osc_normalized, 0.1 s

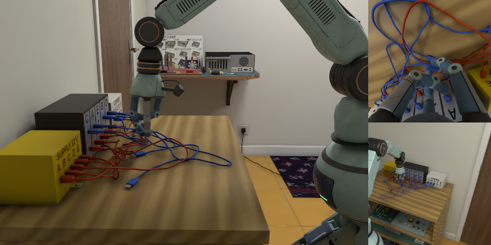R 526 44 895, 7 4 -100, 82 57 8, 22, tips 0 28 102, 13 3 148, -15 5 149. Base. Camera 405 944 1160, 2 -96 -26, -100 -2 -1

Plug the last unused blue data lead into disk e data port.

[0.053, -0.062, 0.052, 0.021, -0.035, -0.203, 0.89, 0.000, 0.000, 0.000, 0.000, 0.000, 0.000, 0.000, 0.000, 0.000, 0.000, 0.000, 0.000]
